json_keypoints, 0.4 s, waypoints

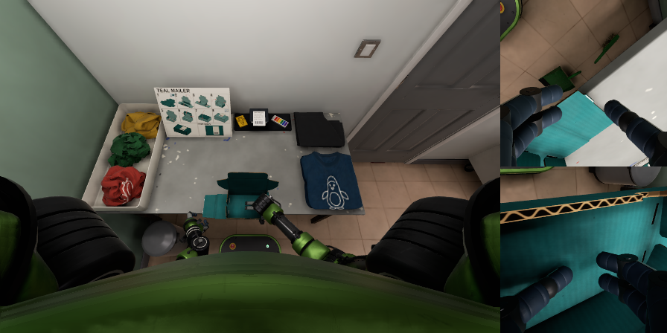R 325 -8 28, 19 48 -85, -6 87 48, 23, tips 0 -19 145, 12 21 147, -12 21 146. L 253 258 50, 44 5 -90, 63 70 35, 40, tips 0 29 146, 12 -28 147, -12 -28 147. Base. Head 0 65. Camera 90 2 1022, 43 0 -90, 0 -100 0
{"right": {"points": [302.4, -66.2, 130.1, 326.5, -26.9, 17.3, 324.0, 10.7, 38.0], "thumb": [0.0, -19.1, 144.9], "index": [11.5, 20.6, 147.0], "middle": [-11.5, 21.2, 146.5]}, "left": {"points": [200.7, 251.7, 158.1, 271.9, 278.7, 60.7, 234.5, 237.0, 40.1], "thumb": [0.0, 28.7, 145.9], "index": [11.5, -28.1, 146.8], "middle": [-11.5, -28.0, 147.0]}, "base": [0.0, 0.0, 0.000], "head": [0.002, 1.131]}

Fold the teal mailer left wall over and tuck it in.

{"right": {"points": [301.7, -67.6, 125.9, 326.0, -36.9, 8.2, 322.5, 17.5, 38.1], "thumb": [0.0, -38.8, 147.8], "index": [11.5, 20.8, 147.0], "middle": [-11.5, 21.3, 146.4]}, "left": {"points": [202.7, 255.4, 143.0, 276.8, 280.0, 47.0, 236.4, 241.1, 24.8], "index": [11.5, -28.3, 147.2], "middle": [-11.5, -28.1, 147.0]}, "head": [0.001, 1.128]}
